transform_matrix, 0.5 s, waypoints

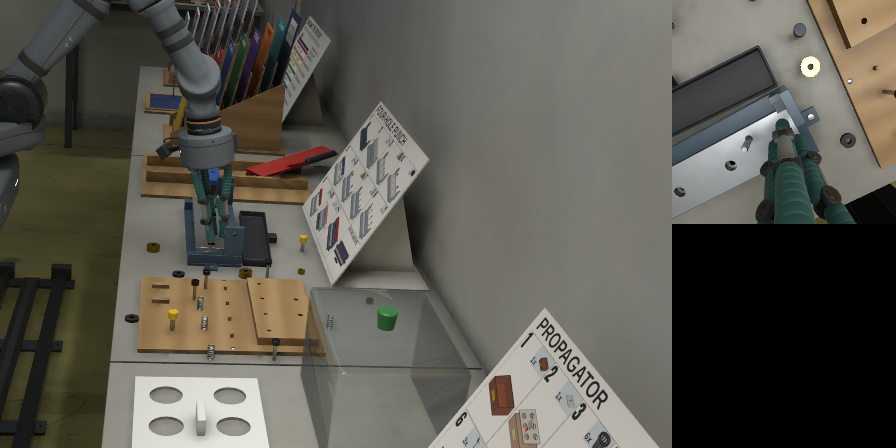R 523 120 54, 17 -4 -98, 25 -96 8, 16. Base. Camera 396 -1597 742, 19 92 -35, 98 -16 12
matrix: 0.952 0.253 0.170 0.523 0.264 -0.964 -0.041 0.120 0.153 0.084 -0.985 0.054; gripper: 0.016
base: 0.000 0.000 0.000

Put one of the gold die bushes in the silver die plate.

matrix: 0.952 0.253 0.170 0.524 0.264 -0.964 -0.045 0.121 0.153 0.087 -0.984 0.042; gripper: 0.009
